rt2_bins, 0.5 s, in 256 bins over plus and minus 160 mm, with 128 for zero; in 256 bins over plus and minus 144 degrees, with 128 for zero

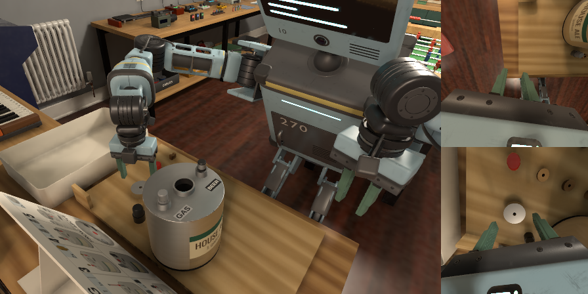R 531 -328 881, 1 1 -100, -50 87 0, 74. L 476 184 1076, 0 0 -100, -27 -96 -1, 30. Base. Camera 889 169 1432, -67 -43 -61, -57 82 5

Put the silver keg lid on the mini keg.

0 128 127 120 128 128 128 84 128 128 128 128 128 128 186 128 128 128
